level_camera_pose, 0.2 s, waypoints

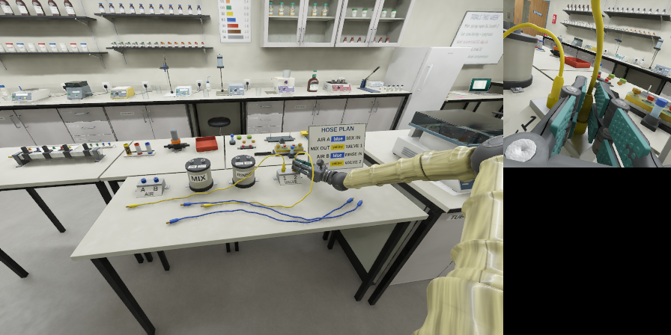R 232 513 847, -76 0 65, 65 1 76, 14. Base. Head -20 32. Camera 600, 0 53 85, 100 0 0
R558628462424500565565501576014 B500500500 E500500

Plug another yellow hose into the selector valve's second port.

R558627462424499565565502576032
